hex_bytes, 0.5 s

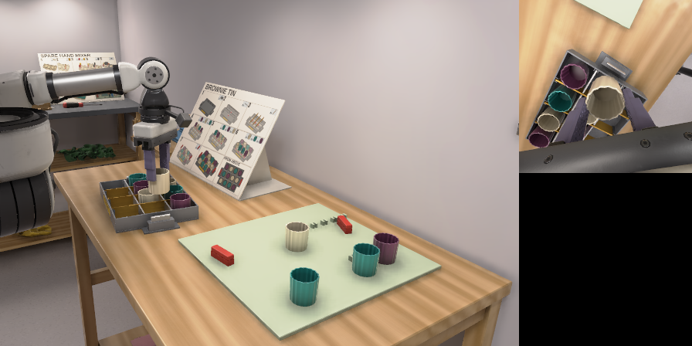R -225 336 971, 1 100 -1, -32 0 -95, 48. Base. Camera 467, 1 32 95, 100 -3 0

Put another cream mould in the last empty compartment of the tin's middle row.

7297918EC8038028129D6800800800
